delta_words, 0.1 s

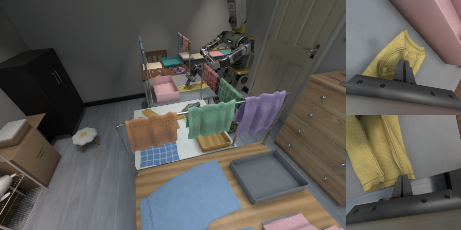R 326 767 1514, -47 84 27, -21 -41 89, 2. L 104 747 1410, -47 88 -1, -58 -30 76, 3. Base. Camera 1583, -4 64 77, 100 6 0

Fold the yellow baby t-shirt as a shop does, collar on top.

R right 1 down 4 near 2 tipaway 2 tipleft 1 open 1 L right 1 down 7 near 5 tipaway 2 ccw 2 tipleft 2 open 1
